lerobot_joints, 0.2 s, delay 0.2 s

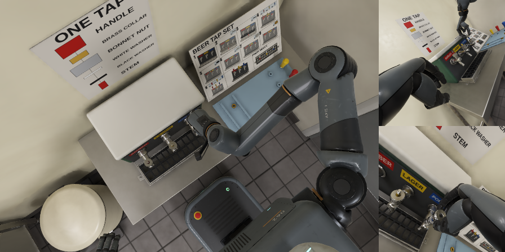R joints 77 63 -115 132 17 -68 119, 460 -113 1022, 0 -1 -100, 100 -8 1, 23, tips 17 24 123, 25 63 125, 6 63 125, -14 43 56. L joints -40 41 9 93 -48 58 68, 330 371 976, 37 -39 -84, -61 59 -54, 22, tips 17 -27 123, 25 -66 124, 6 -66 125, -14 -66 121. Torso joints 843. Base. Camera 316 44 2107, 15 -12 -98, -65 -76 0
{"right_j1.pos": 76.5, "right_j2.pos": 62.5, "right_j3.pos": -115.4, "right_j4.pos": 131.6, "right_j5.pos": 16.6, "right_j6.pos": -67.6, "right_j7.pos": 119.1, "right_grip.pos": 24, "right_thumb_x.pos": 17.0, "right_thumb_y.pos": 23.5, "right_thumb_z.pos": 123.3, "right_index_x.pos": 25.0, "right_index_y.pos": 63.4, "right_index_z.pos": 124.6, "right_middle_x.pos": 5.6, "right_middle_y.pos": 62.6, "right_middle_z.pos": 124.9, "right_ring_x.pos": -13.6, "right_ring_y.pos": 42.9, "right_ring_z.pos": 56.4, "left_j1.pos": -39.8, "left_j2.pos": 41.2, "left_j3.pos": 8.9, "left_j4.pos": 92.5, "left_j5.pos": -48.3, "left_j6.pos": 57.9, "left_j7.pos": 68.4, "left_grip.pos": 23, "left_thumb_x.pos": 16.5, "left_thumb_y.pos": -27.4, "left_thumb_z.pos": 123.2, "left_index_x.pos": 25.2, "left_index_y.pos": -65.9, "left_index_z.pos": 124.5, "left_middle_x.pos": 5.6, "left_middle_y.pos": -65.8, "left_middle_z.pos": 124.9, "left_ring_x.pos": -14.3, "left_ring_y.pos": -66.2, "left_ring_z.pos": 121.0, "t1.pos": 842.6, "forward.pos": 0.0, "left.pos": 0.0, "turn_left.pos": 0.0}

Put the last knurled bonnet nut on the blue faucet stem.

{"right_j1.pos": 74.5, "right_j2.pos": 59.6, "right_j3.pos": -116.0, "right_j4.pos": 128.8, "right_j5.pos": 15.5, "right_j6.pos": -69.1, "right_j7.pos": 122.9, "right_grip.pos": 8, "right_thumb_x.pos": 18.1, "right_thumb_y.pos": 33.6, "right_thumb_z.pos": 121.3, "right_index_x.pos": 25.0, "right_index_y.pos": 57.2, "right_index_z.pos": 122.8, "right_middle_x.pos": 5.6, "right_middle_y.pos": 58.4, "right_middle_z.pos": 123.4, "right_ring_x.pos": -13.4, "right_ring_y.pos": 42.5, "right_ring_z.pos": 56.7, "left_j1.pos": -39.7, "left_j2.pos": 41.1, "left_j3.pos": 8.8, "left_j4.pos": 92.4, "left_j5.pos": -48.3, "left_j6.pos": 58.0, "left_j7.pos": 68.3, "left_grip.pos": 23, "left_thumb_x.pos": 16.8, "left_thumb_y.pos": -26.8, "left_thumb_z.pos": 122.9, "left_index_x.pos": 24.8, "left_index_y.pos": -66.0, "left_index_z.pos": 124.4, "left_middle_x.pos": 5.6, "left_middle_y.pos": -65.6, "left_middle_z.pos": 124.7, "left_ring_x.pos": -14.0, "left_ring_y.pos": -65.9, "left_ring_z.pos": 121.0, "t1.pos": 843.4, "forward.pos": 0.0, "left.pos": 0.0, "turn_left.pos": 0.0}
